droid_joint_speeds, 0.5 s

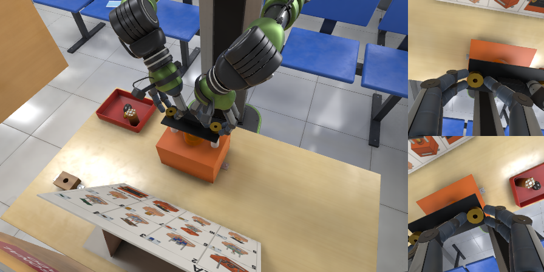R joints -19 4 95 27 -72 134, 499 -31 190, -1 -2 -100, -45 -89 3, 28, tips 0 -24 145, 12 22 146, -12 22 146. L joints -8 10 88 39 -95 98, 519 95 192, 0 2 -100, -8 -100 -2, 26, tips 0 22 145, 12 -21 146, -12 -21 146. Torso joints 806. Base. Camera 888 181 693, -54 -17 -82, -28 96 -2

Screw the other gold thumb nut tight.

[0.01, 0.33, -0.43, 0.14, -1.08, -1.58, 0.77, 0.000, 0.000, 0.000, 0.000, 0.003, 0.000, 0.000, 0.003, 0.000, -0.22, -0.22, 0.27, -0.99, 0.86, 2.00, 0.75, 0.000, 0.005, 0.001, 0.000, -0.004, 0.001, 0.000, -0.004, 0.001, 0.000, 0.000, 0.000, 0.000]
